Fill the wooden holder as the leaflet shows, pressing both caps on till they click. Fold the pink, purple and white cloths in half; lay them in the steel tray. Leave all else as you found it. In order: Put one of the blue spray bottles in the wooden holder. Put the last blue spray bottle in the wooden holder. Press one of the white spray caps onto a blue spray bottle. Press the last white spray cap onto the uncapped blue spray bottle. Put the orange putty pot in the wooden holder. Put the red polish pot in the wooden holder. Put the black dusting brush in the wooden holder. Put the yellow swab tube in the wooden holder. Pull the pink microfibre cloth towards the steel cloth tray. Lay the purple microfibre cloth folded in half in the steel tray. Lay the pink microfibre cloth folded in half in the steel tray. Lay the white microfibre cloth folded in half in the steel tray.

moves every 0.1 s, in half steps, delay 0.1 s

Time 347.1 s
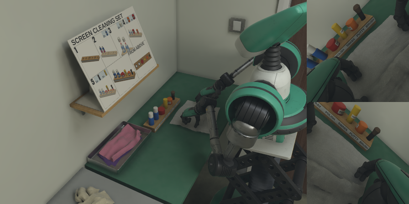C535 R564758595497600502410497543056t514511624i524582625m506583625r490540566l479539559e659674614 L540760555500600500576500435032t516472623i524422625m506427624r490460563l479461557e561733456

Lt499511502i500501501m500497502r500500502l500500502
R500502500 Lt499517502i500495501m500490502
R500508500 Ll500501504
R500512500 Lt500512500i500494500r500500502l500500502
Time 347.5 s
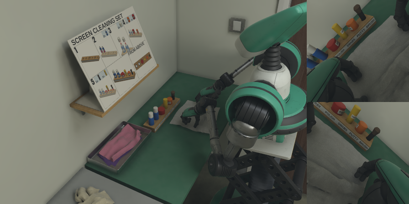C535 R564758595497600502410497543056t514511624i524582625m506583625r490540566l479539559e659674614 L540760555500600500576500434045t515481624i523421626m506421625r490460565l479461559e561733456

R500514500 Lt500511500m500496500
R500512500t501500501 Lt500509500i500495500
R502510501t502500501 Lt500506500m500497500
R500508502 Li501495500
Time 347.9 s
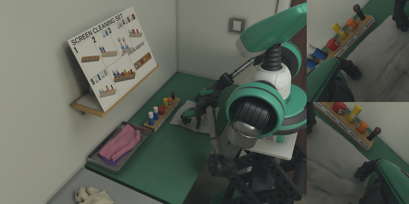C535 R564758595498600501410497543056t513511624i524582625m506583625r490540566l479539559e659674614 L541760555500600500575500434057t515491624i523419625m506419625r490460566l479461560e561733456

R500508502t503499501 Lt500502500
Lt501500500m500498501
Rt503499501
Lt500499500
R502508500t504499500 Lt500498501
Rt504498500i500501500m500501500
R502508500t504496500i500503500m500503500 Lt500497500
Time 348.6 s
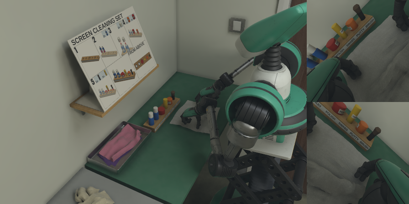C535 R564758595498600501410497543056t514512624i524582625m506583625r490540566l479539559e659674614 L541760555500600500575500434059t515491625i524416625m506418625r490460566l479461560e561733456

R504508499t504497500i500501500m500501500 Lt500496500i500501500m500499501
R505508497t504492500i500504500m500504500 Li500502500
R507508494t504495500i500499500m500499500 Lt501496500i500503500
R509508494t504487500i500505500m500505500 Lt501495500
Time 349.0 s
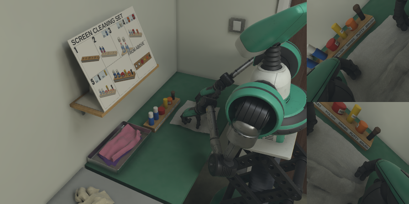C535 R564758595497600502410497543058t515512624i524586625m506586625r490540566l479539559e659674614 L540760555500600500575500434058t515491625i524416625m506419625r490460566l479461560e561733456

R509508494t504489500i500499500m500501500 Li499503500
R509508494t503484500i500505500m500504500 Lt501494500i499503500
R509508496t503484499i500501500m500501500 Lm499497501
R511508495t502482499i500505500m500504500
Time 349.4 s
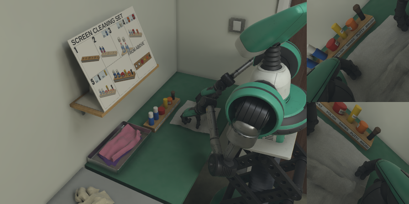C535 R565758594497600502410497543065t516508625i524588625m506588625r490540566l479539559e660673614 L540760555500600500575500434056t515490625i524418625m506419625r490460566l479461560e561733456

R511508495t502483498m500502500 Lt500494499
R511508495t501483497i500506500m500506500
Rt500486497m500503500
R507504496t499487497i500507500m500507500 Lt500499500m500497501
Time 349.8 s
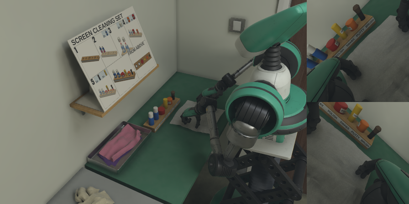C535 R567759594497600501410497543089t518490623i524594625m507593625r490540566l479539559e661673614 L540760555500600500575500434050t515484624i523419625m506419625r490460566l479461560e561733456

R508504498t498493498i500504500m500504500 Lt500503501
R508504498t498495498i500506500m500509500
R506504499t498504501i500505500m500511500 Lt500504501
R504502499t499507503m499511500 Lt500505500
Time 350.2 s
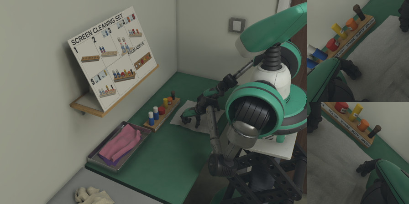C535 R568759593497600502410496543096t516483621i524602625m507599625r490540566l479539559e661672613 L540760555500600500575500434050t515484624i523419625m506419625r490460566l479461560e561733456

Rt499508503 Lt500506500i500499500m500496501
Rt499507502m499505500 Lt500507500
Rt499507502m500500501
Rt499508502m500496500 Lt500504500i501499500
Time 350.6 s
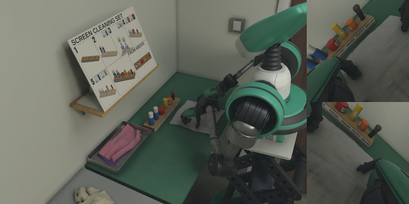C535 R569759593497600501410497544096t515487623i524603625m506608625r490540566l479539559e662672613 L540760555500600500575500434055t515489624i523419625m506419625r490460566l479461560e561733456

Rt499508502m501495500
Rt499508503m501498500 Lt500502500i501500500m500497501
R499498502t499507502i499497500m500495500 L498504499t500499500i500501500m500499501
R499490502t500511503i499498501m500496501 L498500499t500494500i499503500m500502500r500500499l500500499
R499484502t500518503i499494502m500493501r500500498l500500498 L498496499t501486499i499507500m500506499r500500497l500500497
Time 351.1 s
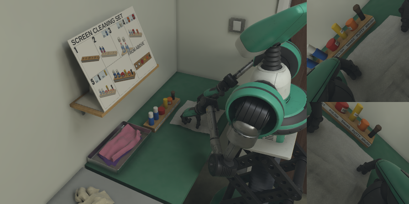C535 R569758593498600501410497544095t515492624i524601626m506603625r490540566l479539559e662672613 L540760555500600500575500434055t515489624i524419625m506419625r490460566l479461560e561733456

R498480500t500523502i500491502m500490501r500500497 L500492500t501478497i499510499m500511498
R496484499t500497498i500497499m500496499r500500501l500500501 L500492500t501480497i499510499m500511498r500500497l501500497
R494492501t500491497m500497499 L502494500t499506501i501499500m500499501r500500502l500500502
R494498501500498500500t500490497i500498498m500497499 L500498500500500502500t499515502i501493501m500493502l500500502
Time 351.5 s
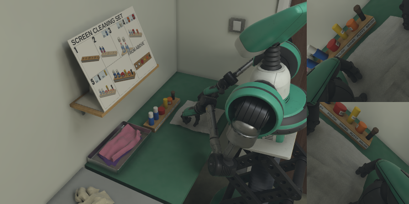C535 R568755593497600502410497544069t515510627i523593627m506594626r490540564l479539558e662670613 L540759555500600500575499434026t516470622i523428625m506428624r491460563l479461557e561733456

R494498501t500500499i500497500m500495500 L500498500t499512502i501496501m500495502
R494498501t500505500i500495500m500495500 Lt500507500i500497500m500497500l500500501
R492498502t500503500i500499500m500499500 Lt500501500i500501500m500501500
R492500502t500507500i500496500m500497500r500500499l500500499 Lt500502500i500499500m500499500
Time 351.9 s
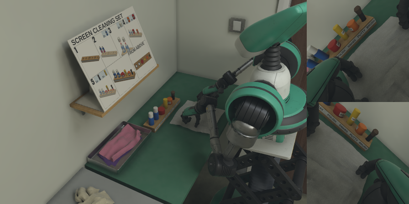C535 R567755594497600502410497543074t515502624i523592626m506591625r490540566l479539560e662671613 L540758555500600500575500434044t515482624i524424626m506423626r491460566l479461559e561733456

R494500501500498500500t500503500i500498500m500497500l501500500 Lt500500501m500501500
R494498501t500506500i500495500m500495500 Lt500499500
R494498501t500505500i500495500m500495500 L502498500502500501500t500499500i500501500
R494498501i500490500m500495500
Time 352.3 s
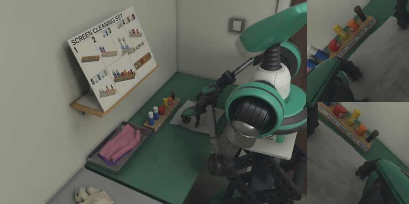C535 R566755594497600501409497542066t515507624i523589625m506587625r490540566l479539560e661671614 L540758555500600500575500434045t515483625i524423626m506423625r491460566l478461559e561733456

R494498501t500505500i500495500m500495500 Lt500499500m500501500
R492498502500498500500i500495500m500495500 Li500501500
R492498502t499505500i500495500m500495500 Li500501500
R494498501m500495500 Lt500497500i500502500m500502500
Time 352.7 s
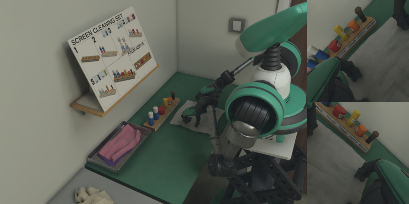C535 R564754594497600501409497541051t515514624i523580625m506580625r490540566l479539560e660672614 L540758555499600501575501434043t515482625i524424626m506424625r491460566l478461559e561733456

R494498501t500504500i500495500m500495500 L500498498t500491499i500505499m500505499r499499498l500500499
R495500503t500504500i500495500m500495500 L500500498500498502500t500499500i500501500m500501500r499500500l501500500
R494504501500498500500t500504500i500495500m500495500 L500502500r500500501
R496510501t500504500 L502506500l500500501
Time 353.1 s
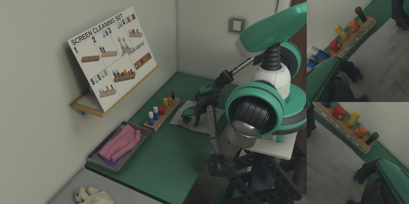C535 R563754595497600501409497541040t515518624i523573625m506574625r490540566l479539560e659673614 L540758554498600501576502435035t515477624i524427625m506427625r490460565l479461559e561733456

R498514500t500501500m500499500 L502506500
R500514500t501509499i500495499m500496499r500500499l500500499 L500508500
R500514500t500501500i500499500m500499500r500500501l499500500 L500508500
R500510500t500509498i500496499m500496499r500500499l500500499 L500506500
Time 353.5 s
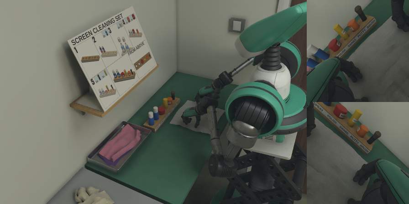C535 R562757595497600501409497540034t515522624i523570625m506571625r490540566l479539559e659674614 L540759554498600501576502435039t515480625i524426626m506426625r490460566l478461560e561733455

Rt499497501i501503501m500502501r500500501l500500501
hold
hold
Rt500498500i500501500 Lt500501500
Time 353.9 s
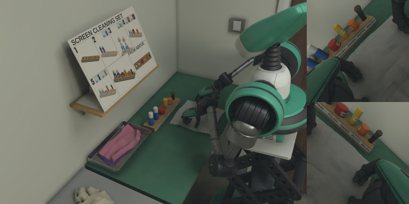C535 R562758595497600501409497540034t515523625i524571626m506571625r490540566l479539560e658675614 L540759555498600501576502435039t515480624i524426626m506426625r490460566l478461560e561733455

R500502500 L500506500
R500508500 L500508500
R500512500 L500510498
R502514500t501500500
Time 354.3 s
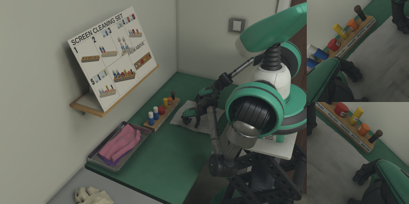C535 R562758595497600501409497540034t514522624i524571626m506571626r490540566l479539560e658675614 L541760555498600501576502435039t514480624i524426626m506426625r490460566l478461560e561733455

R500512502 Lt501501500
R500510502
R500508502t502499501
L500510500
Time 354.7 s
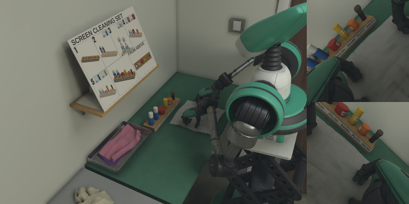C535 R562758595498600501409497540034t514523624i524571626m506571626r490540566l479539560e658675614 L541760554498600501576502435039t515480624i524426626m506426625r490460566l478461560e561733455

hold
Rt503499501
R500506502 Lt501502501
hold
Rt503498501
R500508500
Lt502502501
R500508500t501503499i500498499m500498499 Lt501499500i500502500m500501500
Rt501502500i500498500m500498500 L501510498t501492499i500505499m500504499r500500499l501500499
R498508500500500502500i500499500m500499500 L501510498500500500500t501486497i499508498m500507498r500500497l501500497
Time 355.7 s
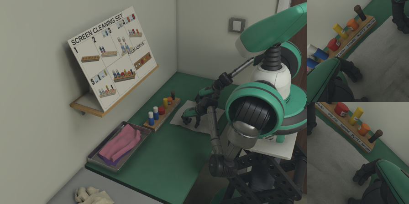C535 R562758595498600501409497540032t515523624i524570625m506571625r490540566l479539560e658675614 L541760554498600501576502435038t515480624i524427626m506426625r490460566l478461560e562733455

R497508503t501507499i499498500m500498500r500500499l500500499 L501510498t502479495i499510498m500510497
Rt502513497i499494499m500495498r500500497l500500497 L500510498500500500500t502483497i499506499m500506499r500500497l501500497
R495510503500500502500t502521495i499491498m500492497l501500497 Lt502484496i500506499m500506499r500500497l501500497
R493510504501500504500t502519495r500500497 L501506498t501491498i500507499m500506499r500500497
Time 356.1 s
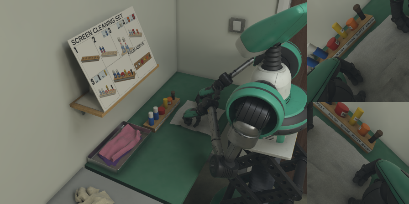C535 R562758595497600501408497540027t514525624i523566625m506567624r490540564l479539558e658675614 L541760554499600501576502435011t516462621i523436624m506436623r490460563l479461556e562733455

R493508506t503521494i500494498m500494498r500500497l501501497 L503506497498500499500t499514504i501495502m500496502r499499503l500500502
Rt502511497m500496500 L505506495t498515505i501496502m500495503r500501503
R495504503503500503500t501509497i500496499m500496499r500500497
Rt500505499i499497500m500496500r500500497l500500498 L503510495t499506502i500498501m500500501r500500502l500500502
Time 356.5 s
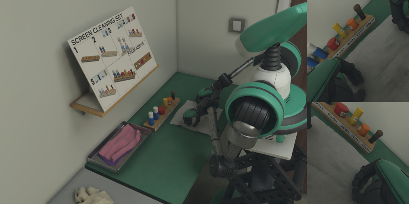C535 R561759595496600502408495540000t517545619i523558622m506559622r491540561l479540555e658676614 L541760554499600501576502435016t516466623i524436625m506435625r490460564l479461558e562733454

Rt500505499i499497500l500500498 L503510497t499506502i500499501
R497502503t500506499i499496500m500497500r500501497l500500498 L503510497t499507502
R497504503t500504499l500501498 Lt499508502l500500501
Rt500501501i500498501m500500501 Lt499509502
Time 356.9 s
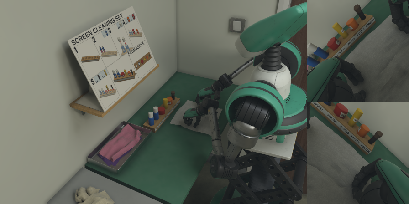C535 R561759595494600503409494540000t516545620i522557623m506557622r491540558l479540553e658676614 L542760553499600501576502435017t515467624i523435625m506434625r490460566l479461559e562733454

Rt500499501i501500500r499501499 Lm500501500
Rt500497502i501501501m500502502l500501499 L503512497t499510501i501499500
Rt499497502r499502500 Lt499511502
Rt499496502i500502501r500501501l500500501 Lt499512502m500502500
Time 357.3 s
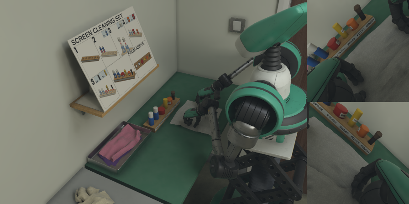C535 R560759595494600503409494540000t516543622i523556624m506557624r490542557l478542551e658676614 L542760554499600501576502435018t515468623i524435625m507434625r490460566l479461560e562733454

Rt499495502r500500502l500499502 Lt499512502
Rr500499503l501498503 Lt499513502
R499504502500502502500r500499503l501499503 L503510497m499502500
R493502504501502506500m500501501r500499503l501499503 L503506497t499513502
R489498505504502509500t499495502 L503502497t499515502i500499500m499500500
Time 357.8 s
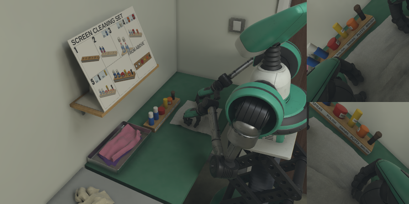C535 R560759596493600503409493541001t516541623i523558624m506558624r490541560l479540554e658676614 L542760554499600501576502435020t515470624i524435625m506435625r490460566l479461560e562733454

R489498505505500511500t499494501i501503501m500503501r500500502l500500502 L501500498498500499500t499514502m500499500
R493500504505500511500t499495501i501504501m500503501r500500502l500500502 L500496498t499513501i499498500m501496500
R495502503505500511500t500490500i501509501m500509500r500501503 L498492500
R495502503504500509500t499497500i500503500m500503500r500500502l500500502 L499490502t500503500i500497500m500496500
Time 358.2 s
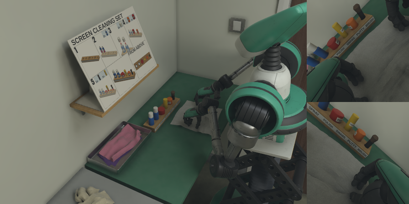C535 R558758596486599506410485541013t515533625i524561625m506561626r490541563l479540557e658676614 L542759553500600500576500435035t514483626i524433625m506433625r490460566l479461560e562733455

R495502503503500505500t499492500i500506500m500506500r500500502 L497490503500502498500t501494499i500498500m500498500
R495502503t499495500i500502500m500501500 L497490503t501492499i500497500m500498500
R493502504t499490500i500507500m500507500r500499501l500499501 L497490503
R493502504t499494500i500502500m500502500r500499501 L498490500t500498500i500498500m500497500
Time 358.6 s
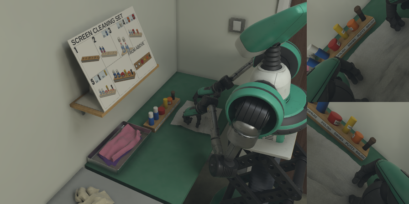C535 R557757597483598508410481540025t515526624i524567625m506567625r490541565l478540559e658677614 L541757554500600500575500434034t515479625i524430625m506430625r490460566l479461560e561733456

R493502504500500498500t499489500i500507500m500507500 L498490500m500498500
R493502504499500496500t499493500i500503500m500503500l501500500 L499490502t500502500i500498500m500497500
R493504506497500495500t500487500i500508500m500508500 L499492502498500500500i500498500
R493504506496500491500t500491500i500503500m500503500 Lt500502500i500497500m500498500
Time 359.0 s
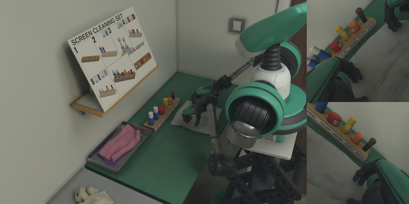C535 R555757598484599507410483540038t515519624i524573626m506573625r490540566l479539559e656677614 L541755554500600500575499434036t515479625i524428626m506428625r490460566l479461560e561733457

R493506504495500489500t499486500i500507500m500507500 Lt500502500m500498500
R494506501495500487500t499487499i500505500m500505500 L498500500t500503500i500497500m500497500
R498506500495500487500t499487500m500505500 L498500500500500498500
R500506500495500489500 L499500502t500502500i500498500m500498500
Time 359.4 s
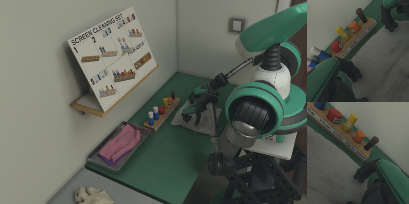C535 R554758598491600504409490541052t515513624i524580626m506580626r490540566l479539559e654678615 L541755554500600499575499434041t515481625i524425626m506425626r490460566l479461560e561733457

R500504500496500493500 L499500502t500502500i500498500m500498500
R500504500497500497500
Rt500497500
Rt500498500
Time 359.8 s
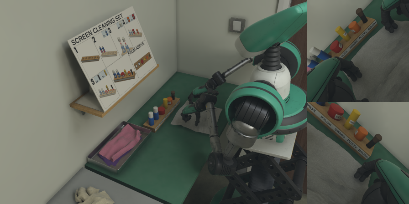C535 R554758598497600501409497541060t515507624i524581626m506582626r490540566l479539559e653679615 L540755554501600499575498434046t515483625i524423626m506423626r490460566l479461560e561733458

Rt500502501i500498500m500498500
Rt501513500i499493499m500493499r500501498l500500498
Rt502522499i499489499m500489498r500500497
R502506500t502523498i499490499m500490498l501500497
R499508502t502518498r500500497
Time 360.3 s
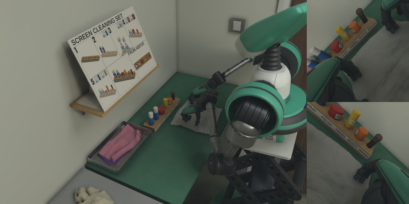C535 R554758598498600501409498541043t515515624i523573625m506573624r490540564l479539558e653679615 L541755554501600499575499434046t515484625i524423626m506422626r490460566l479461560e561733458

Rt501511499i500496500m500496500r500500497l501501498
R497506503t501507499m500498501r500500497l500500498
Rt501505499i501500500m500499501r500500497l500500498
Ri500500501l500500498
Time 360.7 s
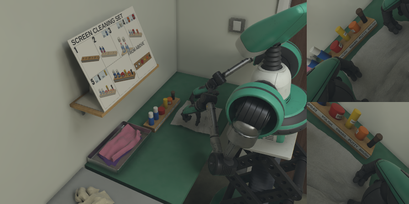C535 R554758598498600500409498541035t515518624i523568625m506569624r490540561l479540555e653679615 L541755554501600499575499434046t515484625i524423626m506422626r490460566l479461560e561733458

Rt501505500r500501499l500501499
Rt501505500l500501500
Rr499501501l500500501
Rr499500502l500500502
Rt501505500r500500503l500499502
Rt501504500l500500502
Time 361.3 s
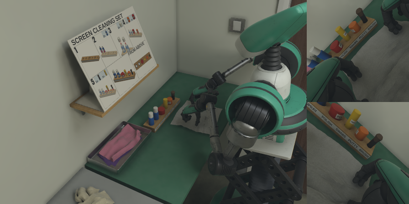C535 R554758598498600500409498541036t514517624i523568626m506568624r490541561l478540555e653679615 L540755554501600499575499434046t515484625i524423626m506422626r490460566l479461560e561733458

Rt501507499i500499499m500499500r500500502
R497506503t501513499i500496499m500496500r500501500
Rt502520497i500493498m500493498r500501498l501500498
R495506505t502525495i499492498m500492497r500500497l501501498
R493506506t502525494i499493498m500493497r500500497l501501498
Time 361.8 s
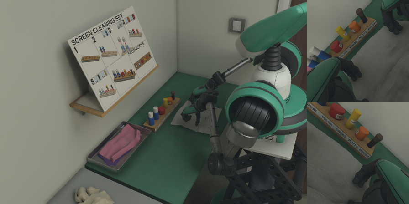C535 R554758598498600500409498541024t515524624i523563624m506563623r490541561l479540555e652679615 L541755554501600499575499434046t515484625i524423626m506422626r490460566l479461560e561733458

Rt501516496i500495499m500495499r500500497l500501498
R494500501t501504499l500500498
R498500500500500500500t500498502i500499501m500499502r500501497l500500498
R498500500t500495503l500501498
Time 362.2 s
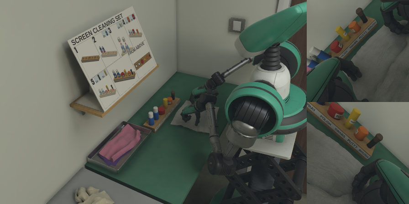C535 R553759599497600501409497541000t516542620i523556623m506557622r490541558l479541553e652679615 L540755554501600499575498434046t515484625i524423626m506422626r490460566l479461560e561733458

Rt499494503i501501502m500501502
Rm500500501
Rt499494502r499500501l500499501
R500502500r499500502l501499502
Rm500500501r500499503l501499503
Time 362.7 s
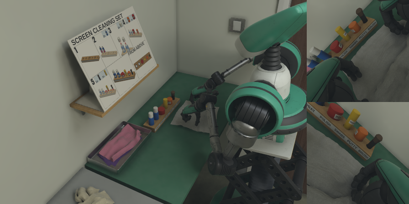C535 R553759599497600501409497541003t516539622i523556624m506557624r490542557l478541552e652679615 L540755554501600499575498434046t515484625i524423626m506422626r490460566l479461560e561733458

Rt499495502r500499503l501499503
Ri500501501r500499503l500499503
Rr500500503
R504504499r500500502 Lt500503500i500497500m500497500
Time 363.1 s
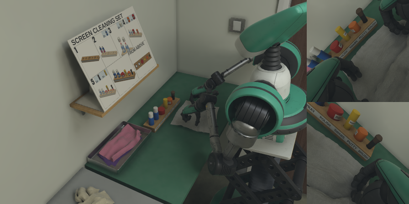C535 R552758599497600501409497541004t516538623i523556625m506557625r490541561l478540555e652679615 L540755554501600499575498434046t515484625i524423626m506422626r490460566l479461560e561733458

R508504498t499494501i500503500m500503500r500500502l501500502 Lt500504500
R509504496i500505500m500505500r500499503l500500502 L500500498500498500500t501503500
R511504495t499489501i500511500m500510500r500499503 L501502498t501506500i500494500m500495500
R511504495t500492502i500506501m500505501r500500502l500500502 L501502498500498500500t500503500i500497500m500497500
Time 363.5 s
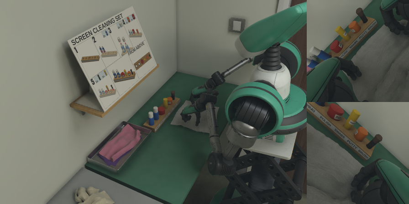C535 R553758598497600501409497541009t515536623i523560625m506560625r490540564l478540558e653679615 L540755554501600499576498435052t515487625i524420626m506419626r490460566l479461560e561733457

R511504495t500486502i501510501m500508501r500500502 L502502500500498502500t500508500i500493500m500492500
R511504495t500487502i501506500m500504500r500500501 L502502500500496502500t500503500i500498500m500497500
R511504495t500480502i500512500m500509500l501499501 Lt500507500i500493500m500493500
R511504495t500486502i500503500m500503500 L501500498t500503500i500496500m500497500
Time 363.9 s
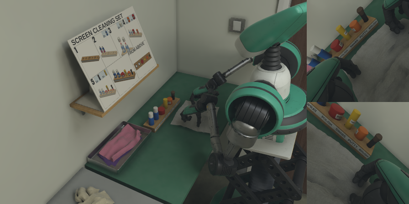C535 R555758598497600501409497541025t515529623i524570625m506569625r490540566l478540559e654678615 L541755554500600499577499436065t515493625i524414626m507413626r490460566l479461560e562733457

R511504495t500481501i500504500m500506500 L501502498502498500500t500508500i500491500m500492500
R511506495i500501500m500502500 Lt500504500i500496500m500496500
R511506495t500478499i500506500m500507500 L502502500500498500500t500508500i500492500m500492500
R511506495t500484499i500502500m500502500 L502500500500498500500i500496500m500495500
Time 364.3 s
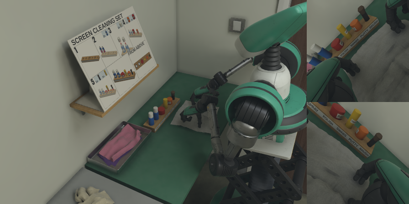C535 R556758597497600501409497541041t515519624i524575625m506574625r490540566l479539560e655678615 L541756553500600500578500437079t515500625i524406626m507406626r490460566l479461560e562733457

R511506495t501480499i500506500m500507500 L502500500500498500500t500509499i500492500m500491500
R512504497t501482498i500507500m500507500 L501500498500498502500t500508498i500492498m500491499
R510504498t501483499m500507500
Rt500489499 Li500497499
